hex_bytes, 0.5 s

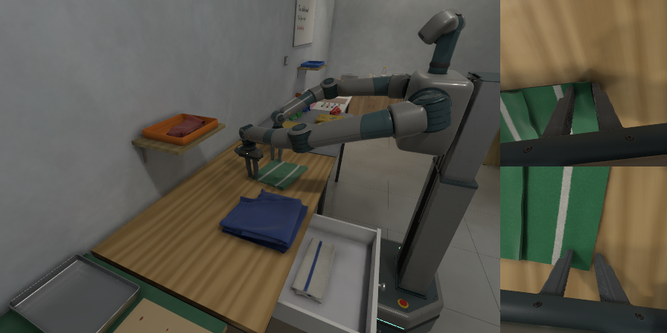R 154 715 1408, -2 99 -11, -81 5 59, 38. L 13 714 1214, 11 99 7, -81 5 59, 31. Base. Camera 1479, 0 48 88, 100 1 0

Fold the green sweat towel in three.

7FF7B77FA7F47FC800F198077B6806803806802EE3800800800
